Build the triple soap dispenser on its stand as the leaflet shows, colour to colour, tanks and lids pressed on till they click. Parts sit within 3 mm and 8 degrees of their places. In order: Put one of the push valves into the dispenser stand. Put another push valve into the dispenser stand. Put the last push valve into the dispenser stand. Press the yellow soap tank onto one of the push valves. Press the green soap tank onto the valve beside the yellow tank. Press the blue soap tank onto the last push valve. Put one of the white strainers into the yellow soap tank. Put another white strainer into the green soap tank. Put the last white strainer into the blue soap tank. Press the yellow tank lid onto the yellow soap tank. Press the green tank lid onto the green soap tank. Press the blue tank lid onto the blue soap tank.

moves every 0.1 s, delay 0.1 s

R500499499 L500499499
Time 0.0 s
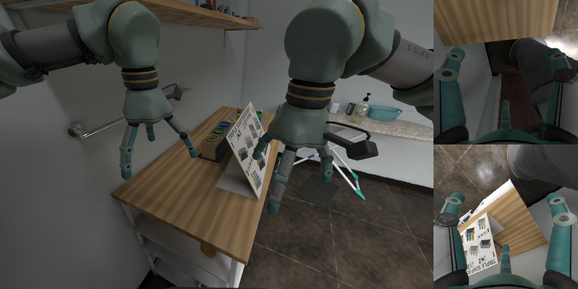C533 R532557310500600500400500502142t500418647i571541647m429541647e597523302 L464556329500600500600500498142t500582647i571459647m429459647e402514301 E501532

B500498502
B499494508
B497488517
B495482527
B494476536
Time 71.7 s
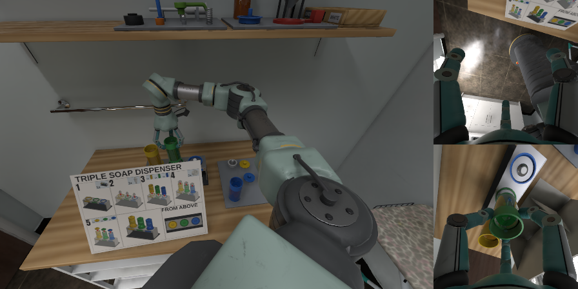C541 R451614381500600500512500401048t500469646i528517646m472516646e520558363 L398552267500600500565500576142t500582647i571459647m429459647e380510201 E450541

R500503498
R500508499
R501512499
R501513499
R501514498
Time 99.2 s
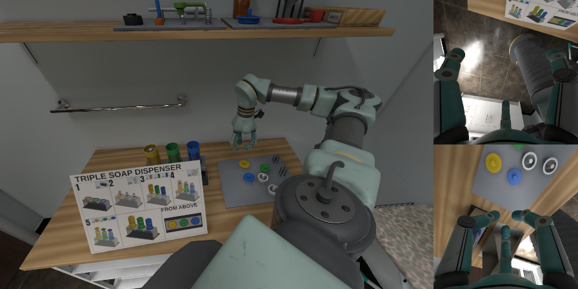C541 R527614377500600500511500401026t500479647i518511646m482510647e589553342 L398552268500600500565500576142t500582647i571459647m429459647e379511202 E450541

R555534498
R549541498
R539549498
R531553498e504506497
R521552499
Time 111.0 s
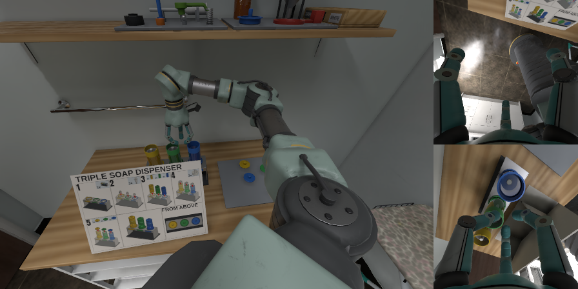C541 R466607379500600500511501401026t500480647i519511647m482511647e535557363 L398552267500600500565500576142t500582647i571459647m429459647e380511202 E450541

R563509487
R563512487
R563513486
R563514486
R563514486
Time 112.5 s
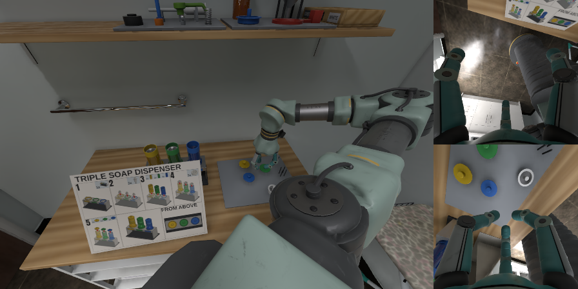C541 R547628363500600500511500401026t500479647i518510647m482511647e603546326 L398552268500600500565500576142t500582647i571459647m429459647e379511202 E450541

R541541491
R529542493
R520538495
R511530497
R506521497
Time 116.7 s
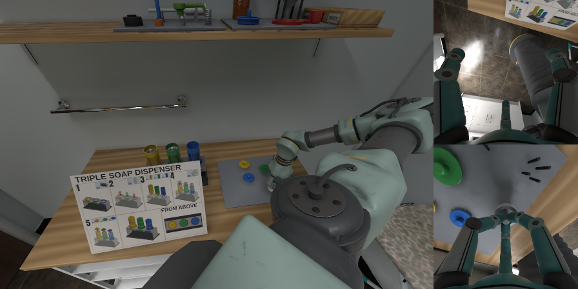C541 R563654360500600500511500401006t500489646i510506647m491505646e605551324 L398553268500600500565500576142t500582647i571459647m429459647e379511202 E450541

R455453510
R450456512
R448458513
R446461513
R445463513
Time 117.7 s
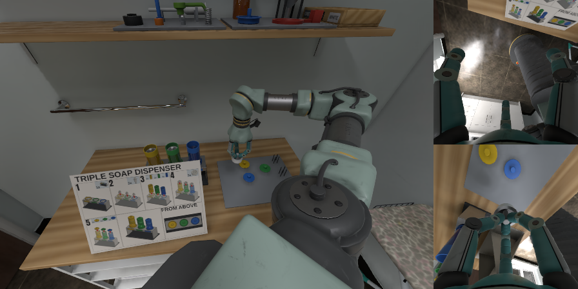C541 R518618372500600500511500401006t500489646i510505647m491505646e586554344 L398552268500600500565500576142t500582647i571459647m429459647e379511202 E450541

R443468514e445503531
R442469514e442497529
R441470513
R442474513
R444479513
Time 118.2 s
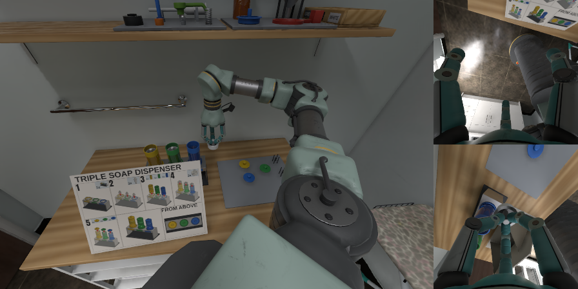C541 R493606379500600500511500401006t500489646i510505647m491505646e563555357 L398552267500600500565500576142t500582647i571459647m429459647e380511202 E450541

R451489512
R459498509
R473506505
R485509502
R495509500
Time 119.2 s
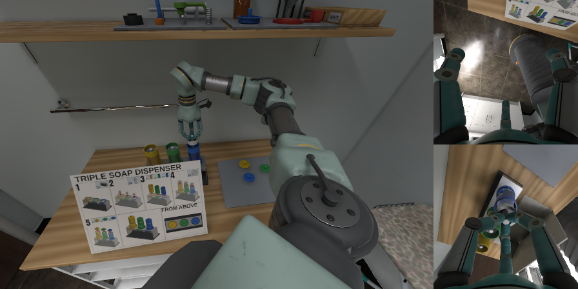C541 R473606384500600500511500401006t500489646i510505647m491505646e541555363 L398552267500600500565500576142t500582647i571459647m429459647e380510201 E450541

R500508499
R500513499
R500516499
R500516498
R500515498
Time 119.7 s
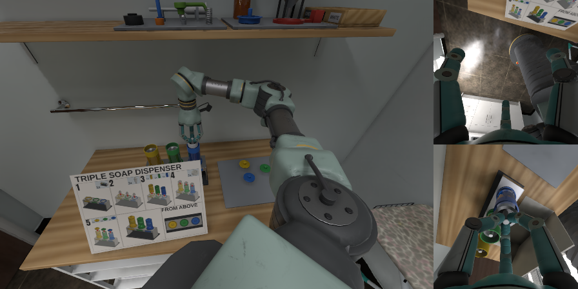C541 R473611384500600500511500401006t500489646i510506647m490505646e541557363 L398552267500600500565500576142t500582647i571459647m429459647e380511202 E450541

R500513498
R501511498
R501508498
R501505498
R500502499
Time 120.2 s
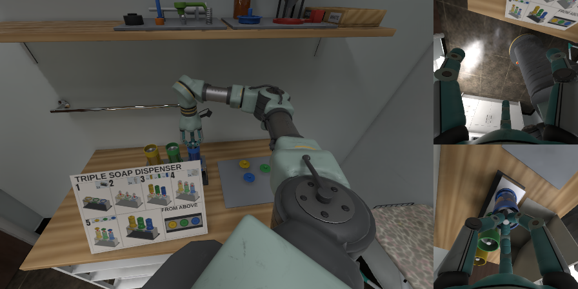C541 R474617384500600500511500401006t500489646i510506647m490505646e541560362 L398552267500600500565500576142t500582647i571459647m429459647e380511202 E450541

hold
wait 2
Rt500511494i484491490m515492491
Rt500504498i494497497m505497497
Rt500499500i501500500m499500500
Rt500498500i502501500m498501500
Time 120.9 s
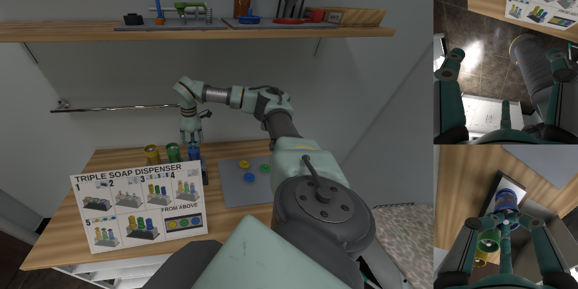C541 R473617384500600500511500401007t500489646i510506647m490505647e541561362 L398552267500600500565500576142t500582647i571459647m429459647e380510202 E450541

Rt500497500i503502500m498501500
Rt500497500i503502500m497502500
hold
Ri502501500
Ri502501500m497502500
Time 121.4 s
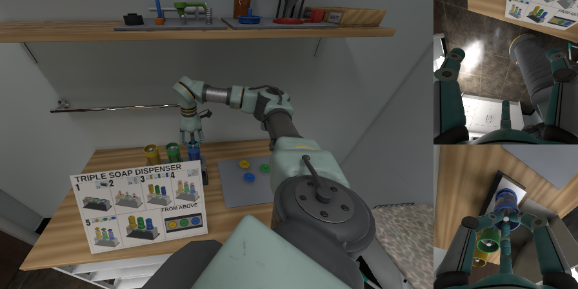C541 R473617384500600500511500401014t500484646i513508647m487507646e541561362 L398552267500600500565500576142t500582647i571459647m429459647e380511202 E450541

hold
Ri502501500
Rm497502501
Ri503501501
Rm497502501
Ri503502501
hold
R500497498m497502502
R500490498m496502502
R503480498t500495500i507504502m493504502
R517474502t500492500i507504501m491505501
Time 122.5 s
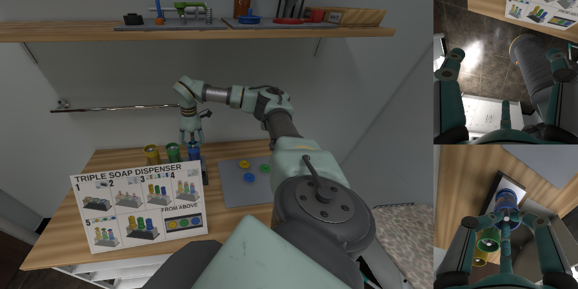C541 R473617384500600500511500401018t500484646i516509646m485508647e541560362 L398552267500600500565500576142t500582647i571459647m429459647e380511201 E450541

R533474507i504502500m496503499
R549487511m499501499
R557501513
R561515514
R561521514
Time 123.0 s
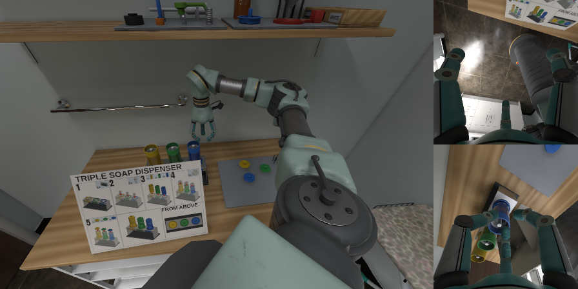C541 R488610388500600500511500401032t500477646i521512647m479512647e553556360 L398552267500600500565500576142t500582647i571459647m429459647e380511202 E450541

R558525514
R557527513
R555530513
R554533512
R551538511
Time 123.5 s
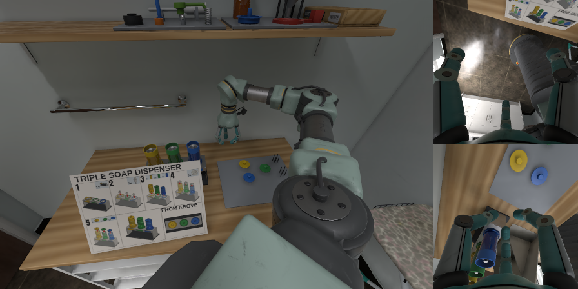C541 R513621394500600500511500401032t500476646i521512647m479512647e571558353 L398552267500600500565500576142t500582647i571459647m429459647e380511201 E450541

R547542510
R540546509
R532548507
R523546505
R515540503
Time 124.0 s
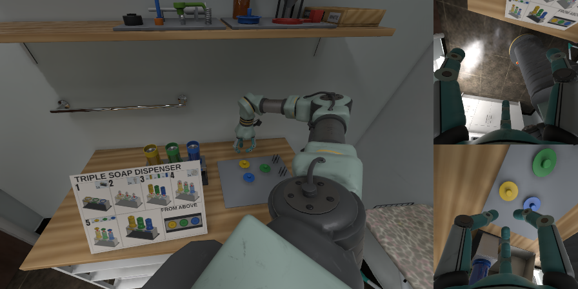C541 R532641399500600499511499401032t500476646i521512647m479512647e578560349 L398552268500600500565500576142t500582647i571459647m429459647e379511202 E450541

R508531501
R504522499
R502514499
R501508498
hold
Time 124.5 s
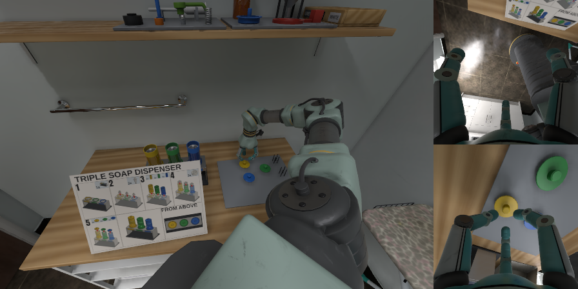C541 R537655400500600500511500401032t500476646i521512647m479512647e576564350 L398552267500600500565500576142t500582647i571459647m429459647e379511201 E450541

R500500498
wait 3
R500498499
hold
hold
R500503499
R500508500
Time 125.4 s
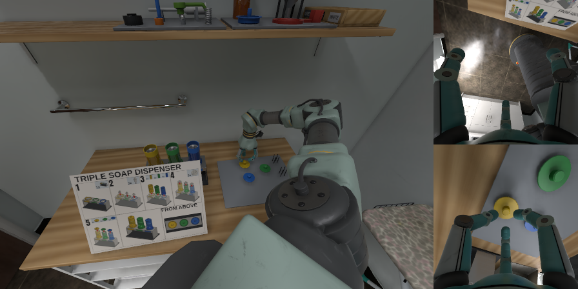C541 R537656400500600500511500401032t500476646i521512647m479512647e576564350 L398552267500600500565500576142t500582647i571459647m429459647e379511201 E450541

R500514499
R500515499
R500516498
R500513499
R500508498
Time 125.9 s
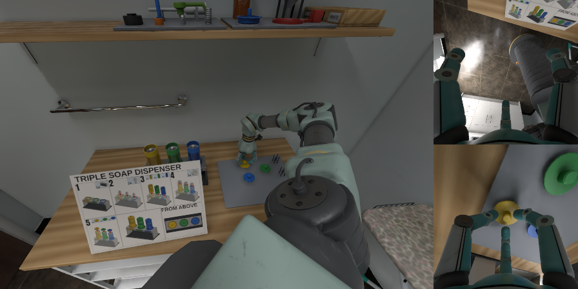C541 R537662400500600500511500401032t500476646i521512647m479512647e573567351 L398552267500600500565500576142t500582647i571459647m429459647e379511201 E450541

hold
R500499498
Rt500504500i496498500m504498500
Rt500505500i495497500m505497500
hold
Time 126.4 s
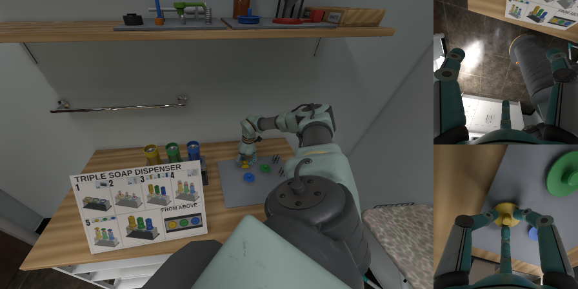C541 R537664400500600500511500401029t500478646i519511647m480511647e572568352 L398552267500600500565500576142t500582647i571459647m429459647e379511201 E450541

Rt500505500i495497500m505497500
Rt500505500i495497500m505497500
Rt500505500i495497500m505497500
Rt500505500i495497500m505497500
Rt500504498i494497497m505497497
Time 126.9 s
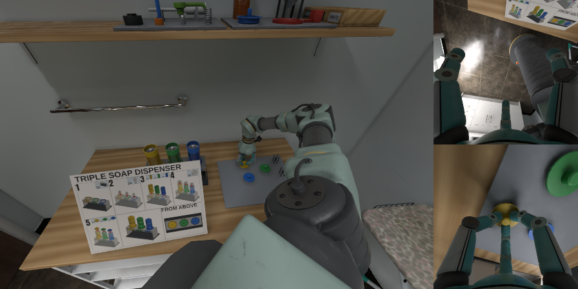C541 R537664400500600500511500401015t500485647i514508648m486508647e572568352 L398552267500600500565500576142t500582647i571459647m429459647e379511201 E450541

Rt500511494i484491490m515491490
Rt500519489i475486482m524486483
Rt500521488i474485480m526486481
Rt500515492i481488487m519490488
Rt500514492i482489488
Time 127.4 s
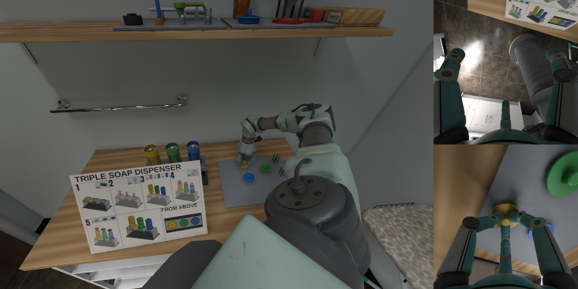C541 R537664400500600500511500401012t500486646i512507646m488507646e572568352 L398552267500600500565500576142t500582647i571459647m429459647e379511201 E450541

hold
hold
R500488499
R500475499
R498456499
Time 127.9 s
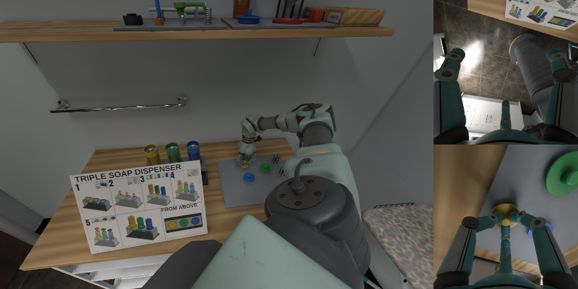C541 R537663400500600500511500401012t500486646i512507646m488507646e573568351 L398552267500600500565500576142t500582647i571459647m429459647e379511201 E450541

R497443497
R491434496
R487431495t500515492i481488487
R479433494t500517491i479486485m522488486
R473436493t500519489i476485482m524487483
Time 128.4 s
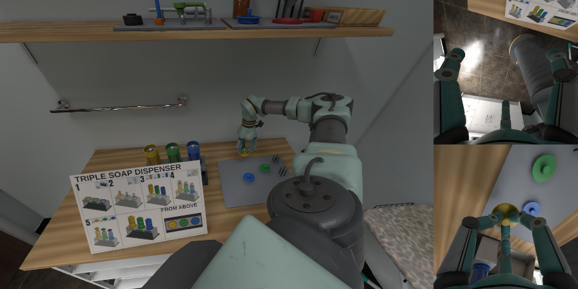C541 R533638400500600500511500401012t500486646i512507646m488507646e579560349 L398552267500600500565500576142t500582647i571459647m429459647e379511201 E450541

R464441491t500520488i475484481m525486482
R457447489
R449455487e469497518
R442463486e461496520
R438472486t500514493i482488488m519490489
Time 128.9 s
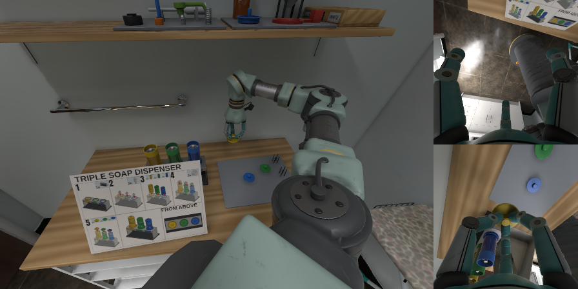C541 R516615396500600500511500401011t500486646i512507646m488507646e574557352 L398552268500600500565500576142t500582647i571459647m429459647e379511202 E450541

R435479485m518490489
R434486484
R433490484
R433492484
R432493484
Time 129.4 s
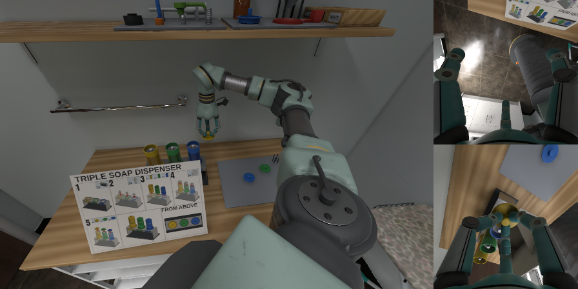C541 R487607391500600500511500401012t500486646i512507646m488507646e553556360 L398552267500600500565500576142t500582647i571459647m429459647e380511201 E450541

R432493483
R432493484
R433494483
R433495484
R435496484
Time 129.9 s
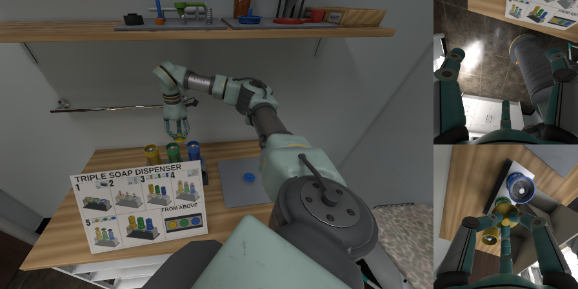C541 R457605384500600500511500401012t500486646i512507646m488507646e527556363 L398552267500600500565500576142t500582647i571459647m429459647e380511201 E450541

R438498485
R447501487
R456503489
R470505492
R481505494
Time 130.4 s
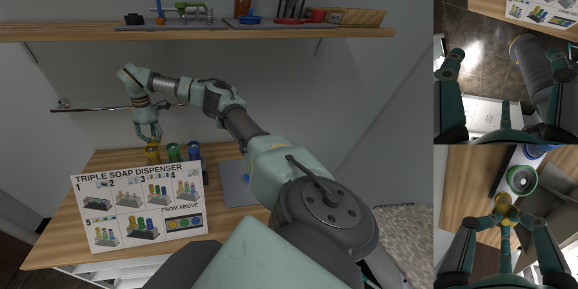C541 R433606379500600500511500401012t500486646i512507646m488507646e502555359 L398552267500600500565500576142t500582647i571459647m429459647e380510202 E450541

R491505496
R497504498
hold
hold
hold
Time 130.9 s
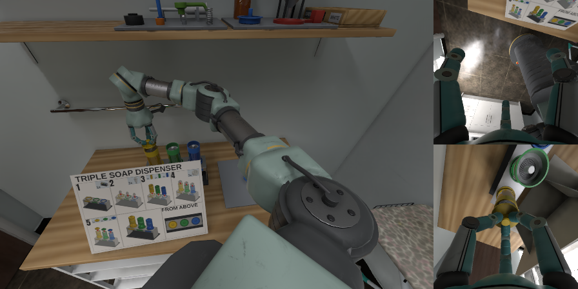C541 R429608379500600500511500401012t500486646i512507646m488507646e497556357 L398552267500600500565500576142t500582647i571459647m429459647e380510201 E450541

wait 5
R502503498
R502507498
R502510498
R501509498
R501508498
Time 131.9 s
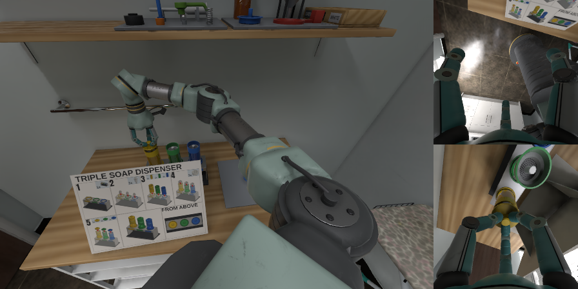C541 R430611379500600500511500401012t500486646i512507646m488507646e497557357 L398552267500600500565500576142t500582647i571459647m429459647e380511202 E450541

R501507498i483488488
R501507499
R501508499
R501508499
R501507499t500516492i482487488m519489488
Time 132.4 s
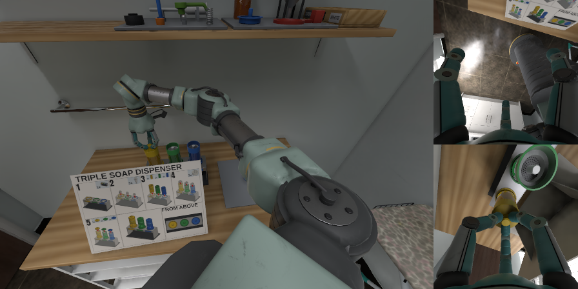C541 R429614379500600500511500401012t500486646i512507646m488507646e497560357 L398552267500600500565500576142t500582647i571459647m429459647e380511202 E450541

R501509499t500518490i479486486m521488486
R501510499t500520489i477485484m523487484
Rt500520488i476484482m524486482
hold
Ri474486482m525486482
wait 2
R502505499
R502502498500500500500
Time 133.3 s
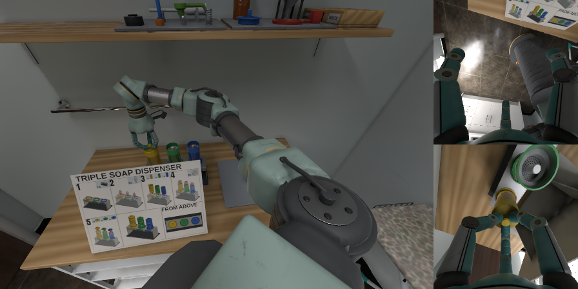C541 R429615379499600500511500401011t500486646i512506646m488506646e496560357 L398552268500600500565500576142t500582647i571459647m429459647e380511203 E450541

R502500498
R502498498t500515492i480489487m519489487
R502497498t500505498i493496497m507496497
Rt500499500i501500500m499500500
Rt500498500i502501500m499501500
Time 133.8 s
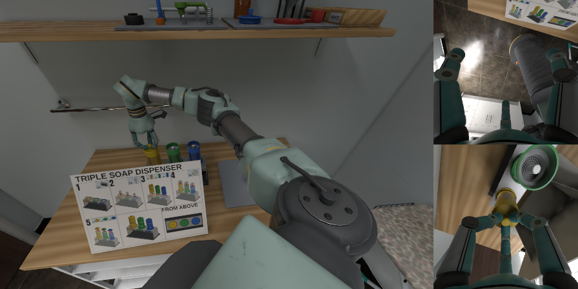C541 R429614378499600500511500401013t500485646i512507646m487507646e497560357 L398552267500600500565500576142t500582647i571459647m429459647e380510201 E450541

Rt500497499i503501499m498501499
Rt500497499i503502499m497502499
Rt500497500
Rt500499500i503502500m497502500
Rt500499501i502501501m498502501
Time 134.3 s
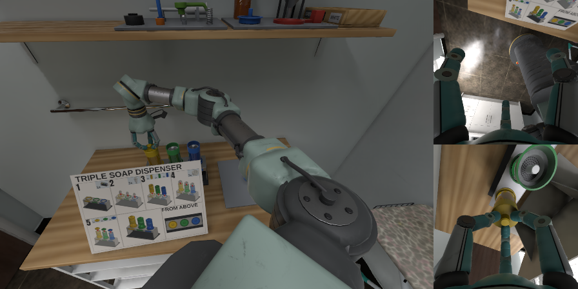C541 R430614378499600500511500401021t500481646i516509645m484509645e498560357 L398552267500600500565500576142t500582647i571459647m429459647e380510201 E450541

Rt500499501i502501501
Rt500498501m499501501
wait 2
R501488499
R504478499t500497500i503502500m497502500
R521472501
R542475503m498501500
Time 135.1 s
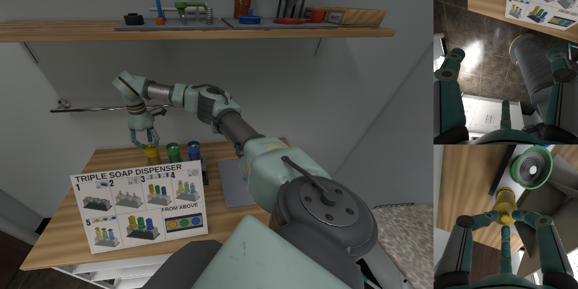C541 R430610378499600500511500401029t500477647i519511646m481511647e498558357 L398552267500600500565500576142t500582647i571459647m429459647e380510201 E450541

R561484506
R568492507
R571500507
R570504507e563508505
R569506507
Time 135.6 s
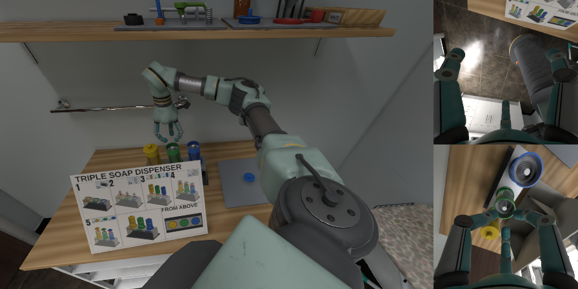C541 R456605381499600501511501401032t500476647i521512646m479512647e521555363 L398552267500600500565500576142t500582647i571459647m429459647e380510201 E450541

R569507507
R569508506
R569508506
R569507506
R569507506
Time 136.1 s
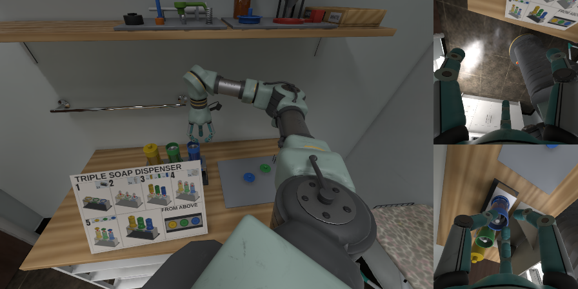C541 R486609385499600501511501401032t500476647i521512646m479512647e550558361 L398552267500600500565500576142t500582647i571459647m429459647e380510201 E450541

R569507506
R569508506
R569508507
R569508507
R568510506
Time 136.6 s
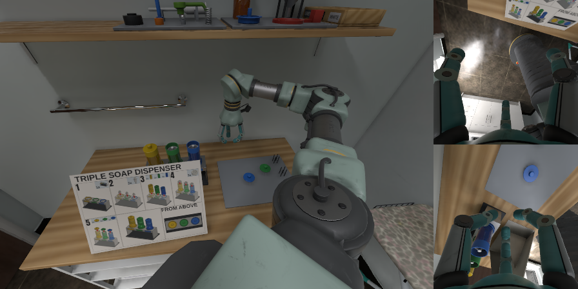C541 R516613388499600500511500401032t500476647i521512646m479512647e575556352 L398552267500600500565500576142t500582647i571459647m429459647e380511201 E450541

R567513506
R566519506
R564524506
R559533506
R554540505
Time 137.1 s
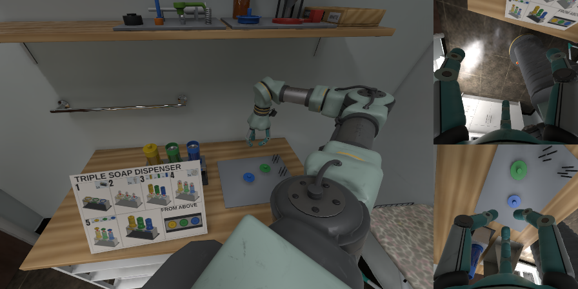C541 R545622391499600500511500401032t500476647i521512646m479512647e591552340 L398552268500600500565500576142t500582647i571459647m429459647e379511202 E450541

R545548504
R537553503
R525553501
R516549500
R508539499
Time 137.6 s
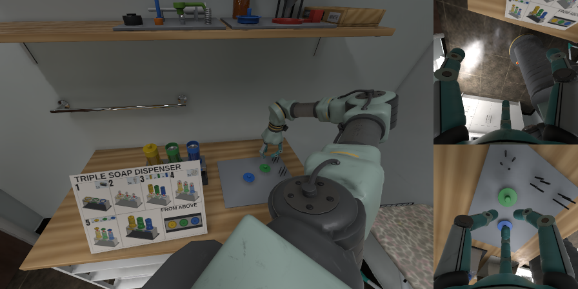C541 R562644393499600500511500401032t500476647i521512646m479512647e593552338 L398552268500600500565500576142t500582647i571459647m429459647e379511202 E450541

R505529499
R502519499
R501513499
hold
hold
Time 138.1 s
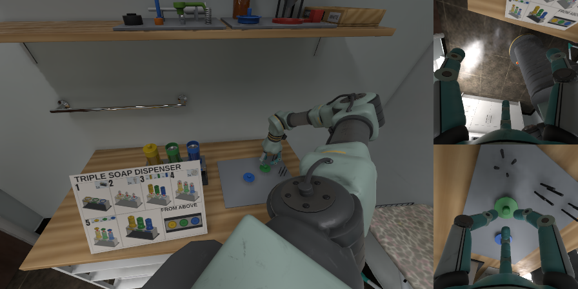C541 R563655393499600500511500401032t500476647i521512646m479512647e590555341 L398552267500600500565500576142t500582647i571459647m429459647e379511201 E450541

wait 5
R499498498
hold
hold
hold
R500503499
R500508498
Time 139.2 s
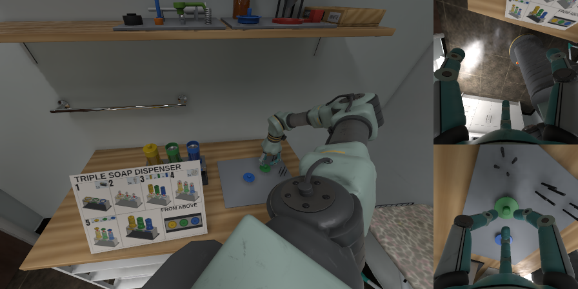C541 R563656393499600500511500401032t500476647i521512646m479512647e589555341 L398552268500600500565500576142t500582647i571459647m429459647e379511202 E450541

R500514498
R500516498
R499516499
R500514499
R500508498
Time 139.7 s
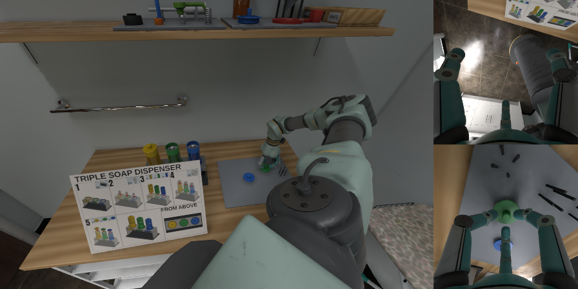C541 R563662393499600500511500401032t500476647i521512646m479512647e587558343 L398552268500600500565500576142t500582647i571459647m429459647e379511202 E450541

hold
hold
Rt500504500i497498500m504498500
Rt500505500i496498500
Rt500505500m504497500
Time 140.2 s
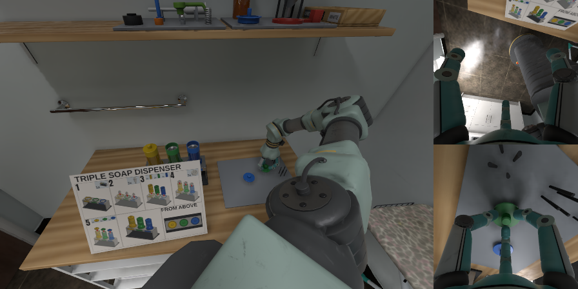C541 R563664393499600500511500401029t500478647i520511646m481511647e586559344 L398552267500600500565500576142t500582647i571459647m429459647e379511202 E450541

R500499499t500505500i496498500m505497500
Rt500505500i496498500
Rt500505500i496498500m505497500
Rt500505500i496498500m505497500
Rt500501500i500499500m505497500
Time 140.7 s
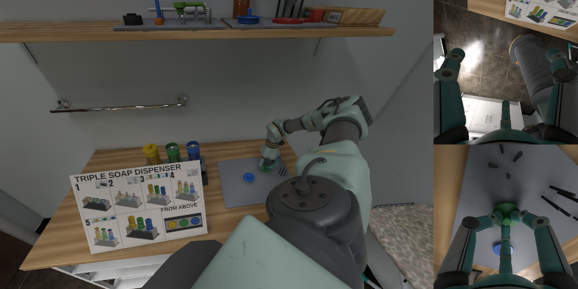C541 R563664393499600500511500401016t500485647i515509647m487508647e586559344 L398552268500600500565500576142t500582647i571459647m429459647e379511201 E450541

Rt500505498i494496497m506497497
Rt500513492i484491490m516491489
Rt500519489i476487484m522487483
Rt500515492i481490488m517490488
hold
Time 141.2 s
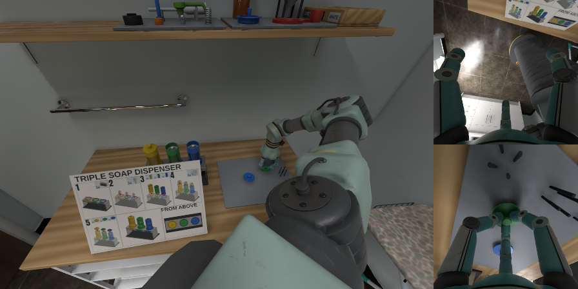C541 R563664393499600500511500401012t500487646i514508646m489506646e586559344 L398552268500600500565500576142t500582647i571459647m429459647e379511202 E450541

hold
R500487498
R499475498
R497457498
R493444498
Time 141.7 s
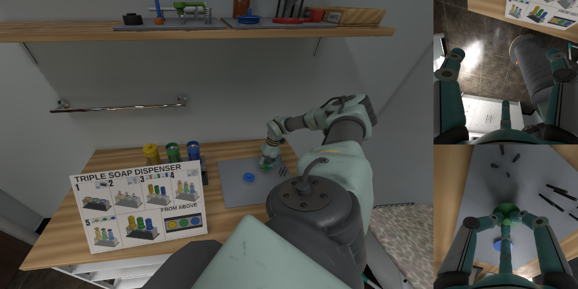C541 R563660393499600500511500401012t500487646i514508646m489506646e587557343 L398552267500600500565500576142t500582647i571459647m429459647e379511201 E450541

R487435497e516489486 Le500500502
R480434496t500516492i479488487m520489487
R470438495t500518490i477486485m522488485
R463443494t500520488i475485482m524487482
R454449494
